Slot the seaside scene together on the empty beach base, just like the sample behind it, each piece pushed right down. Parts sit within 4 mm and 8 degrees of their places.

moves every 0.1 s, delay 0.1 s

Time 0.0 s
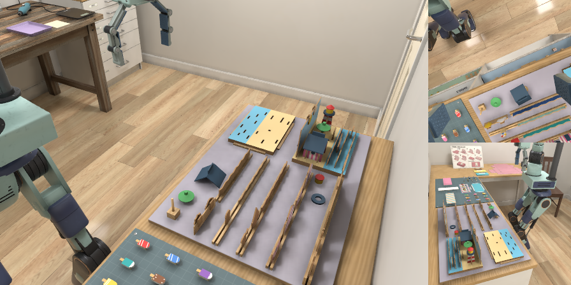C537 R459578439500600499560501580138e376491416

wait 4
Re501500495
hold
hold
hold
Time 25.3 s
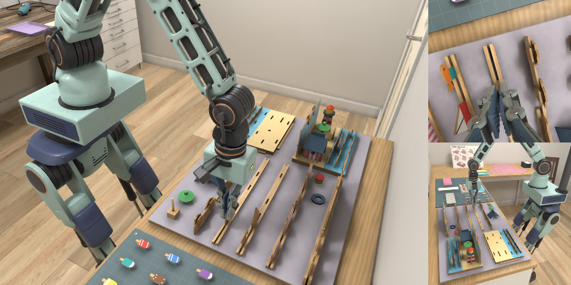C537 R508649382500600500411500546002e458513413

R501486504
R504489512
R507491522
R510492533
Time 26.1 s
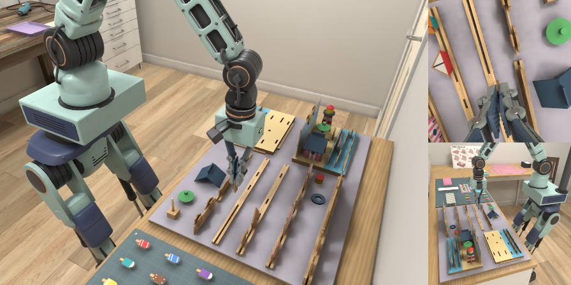C537 R515640404500600499411500546002e458507424

R515495551
R515496551501500500500
R515496551
R515497551
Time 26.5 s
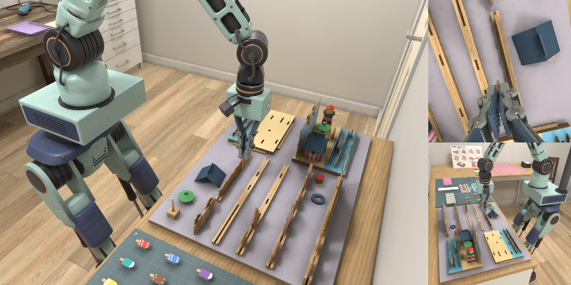C537 R521638426499600499411500546002e461505434

R515498551
R515500551
R515502551
R515505551
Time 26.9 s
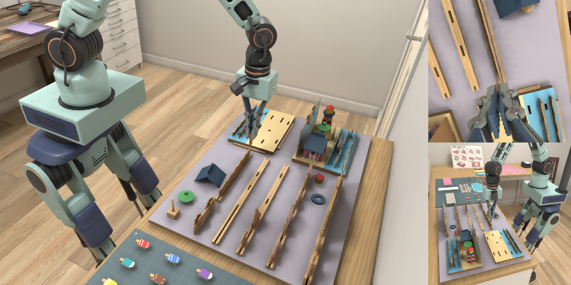C537 R528637449500600499411500546002e465506444

R514507549
R513508544
R510509536
R507510526
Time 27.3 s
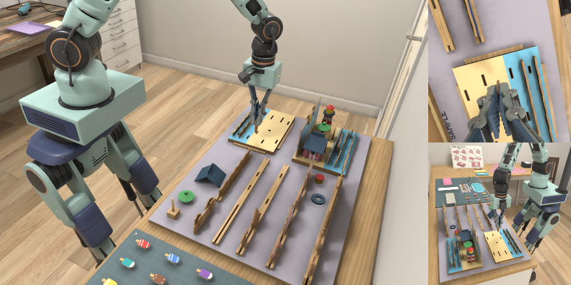C537 R534641469499600499411500546002e471510453

R504509515
R502508506
R501506502
R501503500
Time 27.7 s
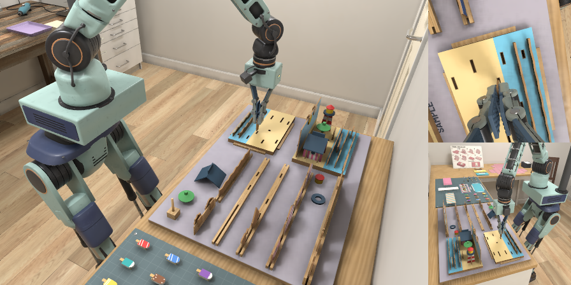C537 R535644475500600499411500546002e475513457

hold
hold
hold
R499501500
R499503500
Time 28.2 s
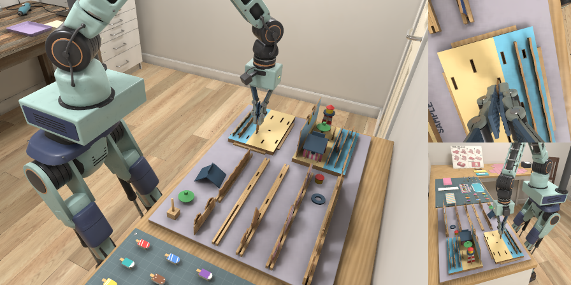C537 R536645475500600500411500546002e475514457

R500504500
R500504500
R500504499
R500504499
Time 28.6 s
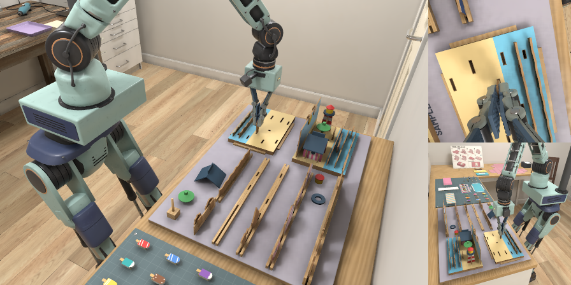C537 R535646475500600500411500546002e476514457

R500504500
R500504500
R500504500
R500504500
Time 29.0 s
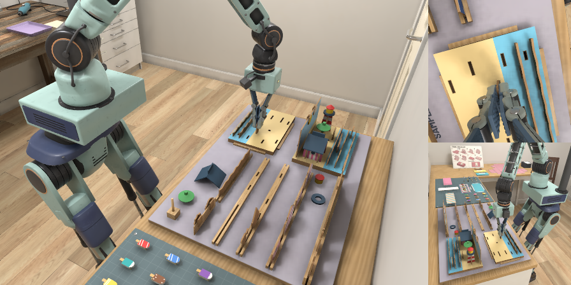C537 R535648474500600499411500546002e477515457

R500503500
R500501500
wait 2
R500501500500500501510
R500501500500500501508
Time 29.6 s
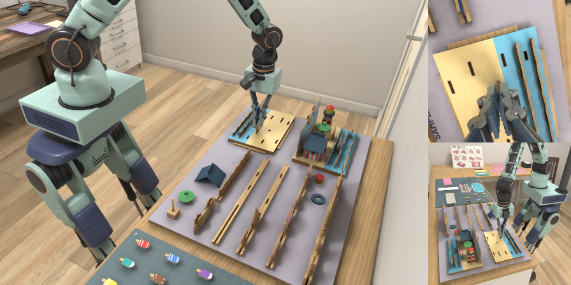C537 R535649474500600499411500546002e477515457

hold
hold
R499493499
R499481497
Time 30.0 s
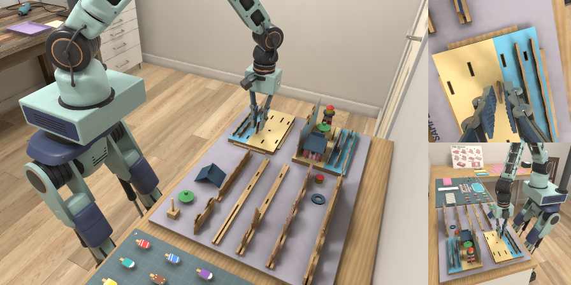C537 R535649474499600499411499546014e478516457

R496473491
R493471482
R489477473500500500500
R486486465e481486488
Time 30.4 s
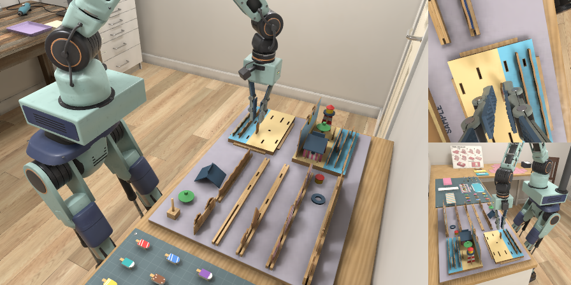C537 R533638469500600499411500546014e471510454

R484496460
R484501458
R483505457
R482508457
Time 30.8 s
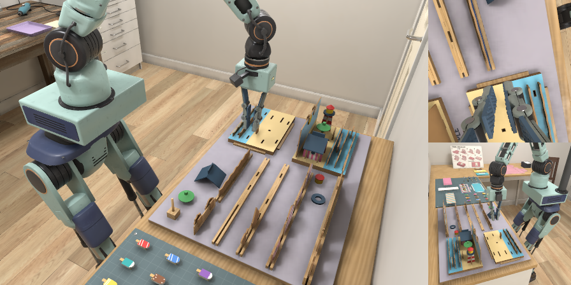C537 R526636452499600500411500546014e464505448

R483511458
R484513458
R485515462
R487517469
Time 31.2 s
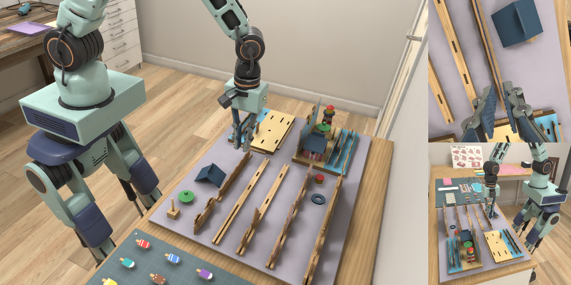C537 R519641433499600500411499546014e462505439

R491520479
R495522488
R497521494
R499515498
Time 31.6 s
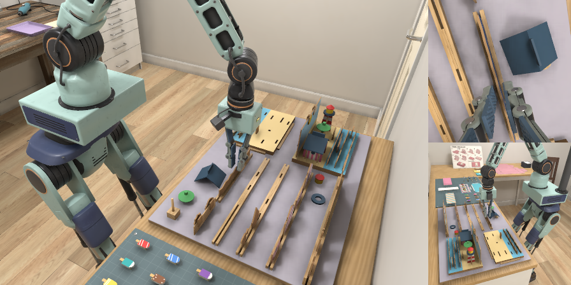C537 R515650425499600500411499546014e464508433

R500509500
hold
hold
hold
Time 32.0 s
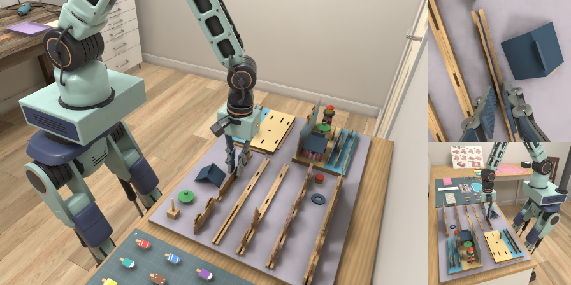C537 R515653425499600500411499546014e467510433

R499500500500500500486
hold
R500500500
hold
hold
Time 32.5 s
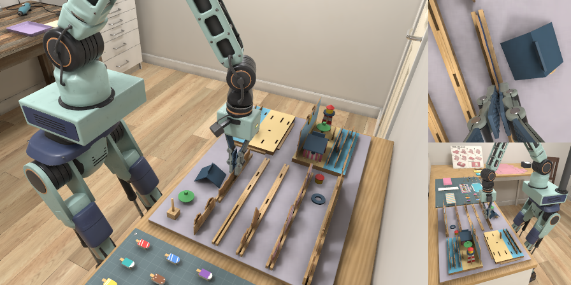C537 R515653425499600500411499546002e467510433

hold
R500496500
R500490500
R501484502
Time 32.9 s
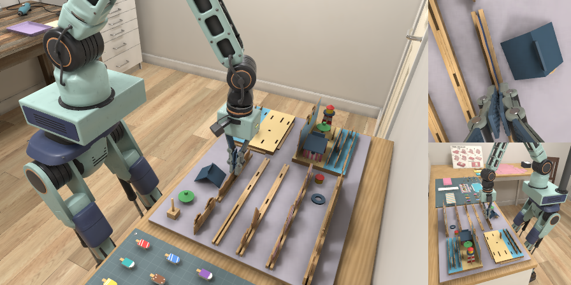C537 R515653425499600500411499546002e467510433

R502481505
R504480512
R508479522
R512479533
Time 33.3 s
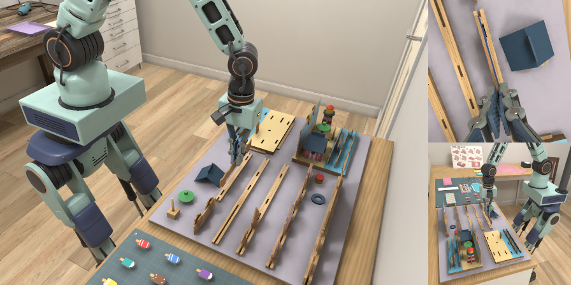C537 R516645428499600500411499546002e462506435

R516481543500500500500
R518485549
R518490552
R518495552
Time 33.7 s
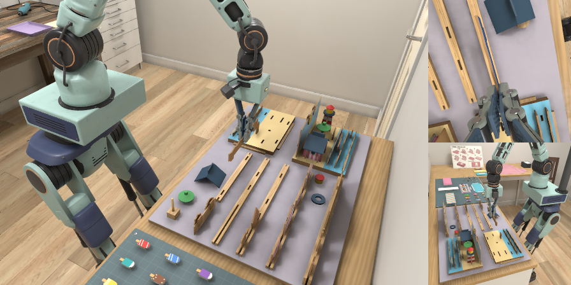C537 R522637445499600499411500546002e462504444

R518498552
R519500552
R518503551
R516507546
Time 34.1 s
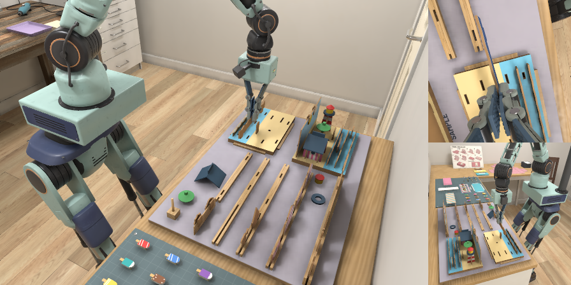C537 R530635467499600499411500546002e467507453

R513510538
R509515527
R506519515
R503520506
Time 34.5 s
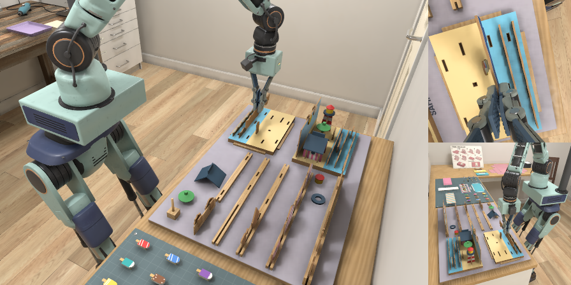C537 R536640484499600499411500546002e474513461

R501518502
R500514500
R500509500
R500504499
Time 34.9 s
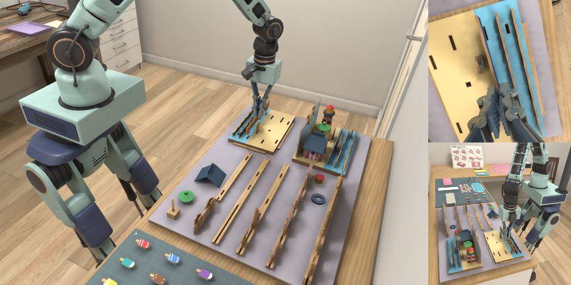C537 R537647486499600499411500546002e478517462

hold
hold
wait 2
R499501501
R499503501
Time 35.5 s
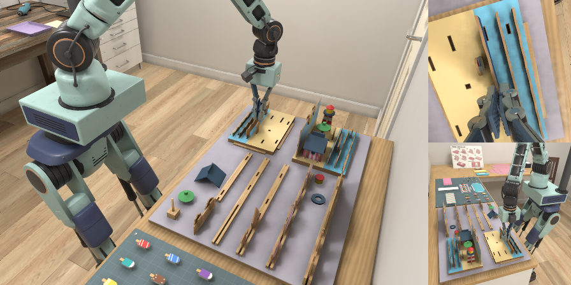C537 R537648486500600499411500546002e479518462

R499504500
R500504499
R500504499
R500505500
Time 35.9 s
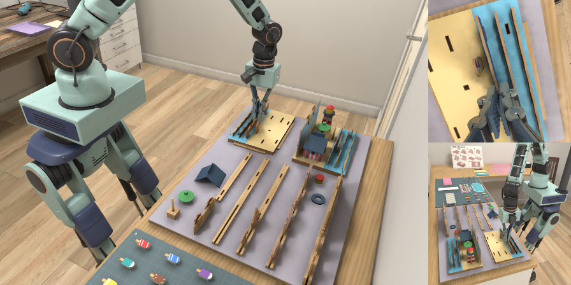C537 R537650486500600499411500546002e479518463

R500505500
R500504500
R500504500
R500503500
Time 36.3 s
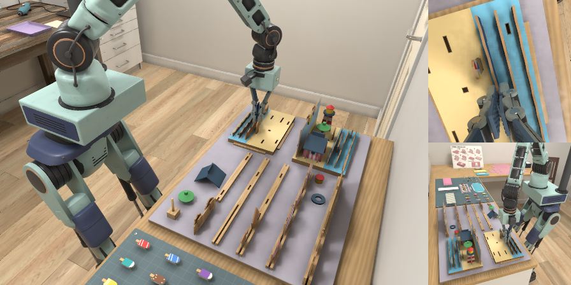C537 R537652486500600499411500546002e480519463

hold
R500501500
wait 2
R500501500500500500510
R500501500500500500507
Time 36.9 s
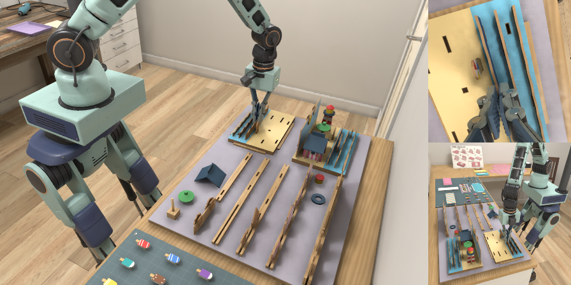C537 R537652486500600499411500546002e480519463

hold
hold
R500494500
R500485500
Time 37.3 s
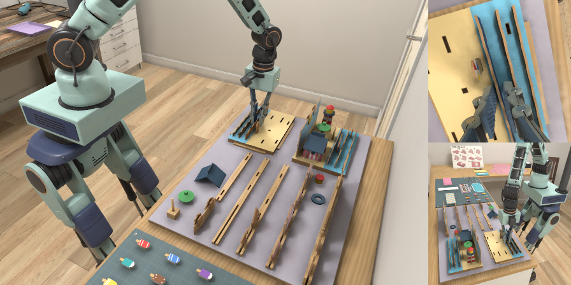C537 R537652486500600499411500546013e480519463

R500477499e488487501
R499474496e486486499
R498475489e486486493
R496479477e487486487
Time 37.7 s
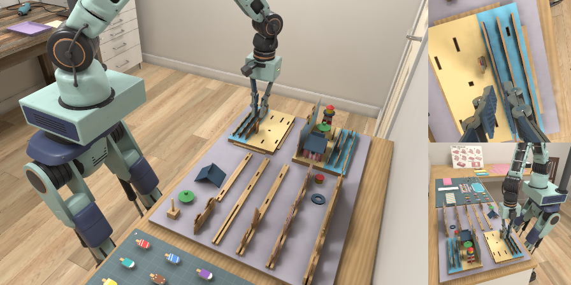C537 R536642484500600499411500546013e476515463

R495483466e487486482
R493488456
R492491450
R492493447
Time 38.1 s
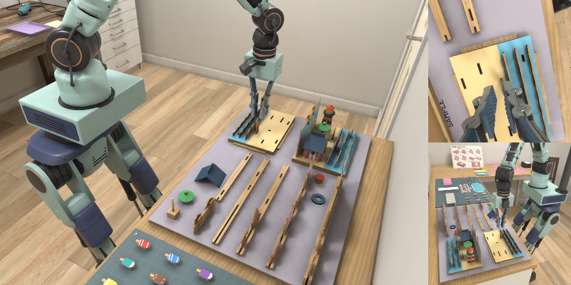C537 R534636468500600500411500546013e470509455

R492495447
R492496447
R491497446
R491496447
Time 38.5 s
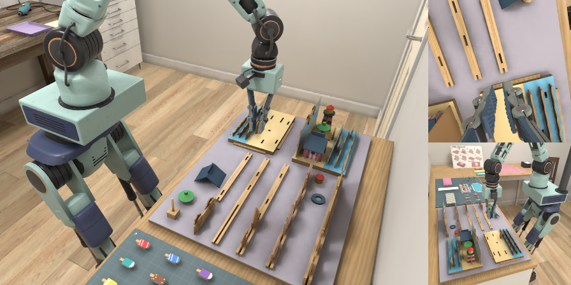C537 R530633445500600500411500546013e465506445

R491497447
R491498446
R492498446
R492498447
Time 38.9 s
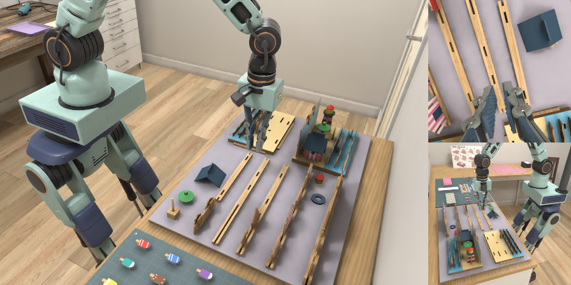C537 R526632422499600500411499546013e461505435

R491499447
R491499447
R491501446
R492503447
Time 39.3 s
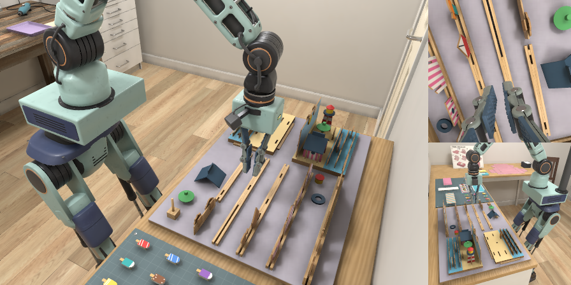C537 R522632399499600500411499546013e459507426

R492506447
R492510448
R492516454
R493523462
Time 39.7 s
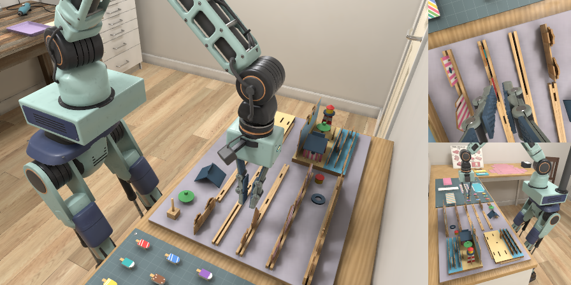C537 R518635376499600501411499546013e458512414

R495526473
R498526484
R499522493
R500515498
